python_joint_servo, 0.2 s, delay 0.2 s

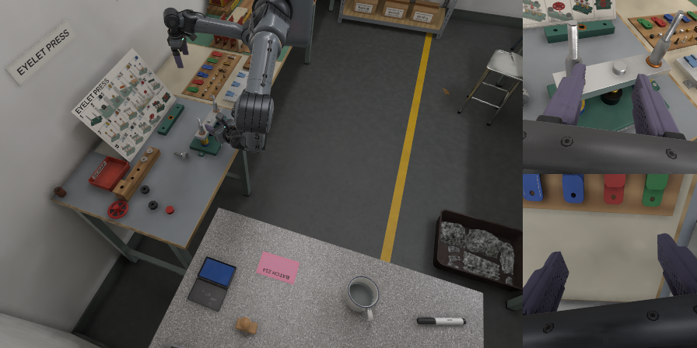R joints 18 -7 -7 92 -13 -111 21, 516 -138 935, 0 0 -100, 0 100 0, 94. L joints 38 89 -123 122 43 18 -137, 269 295 950, 68 -64 -35, -69 -73 0, 50. Torso joints 513. Base. Camera -63 1171 1919, 9 -55 -83, -99 -12 -4
right.servo_j([0.318, -0.124, -0.120, 1.598, -0.221, -1.938, 0.360])
right.gripper.move(0.094)
left.servo_j([0.669, 1.560, -2.140, 2.126, 0.750, 0.321, -2.385])
left.gripper.move(0.050)
torso.move(0.513)
base.move(0.000, 0.000, 0.000)

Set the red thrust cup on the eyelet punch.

left.servo_j([0.722, 1.750, -1.963, 2.080, 0.322, 0.280, -2.299])
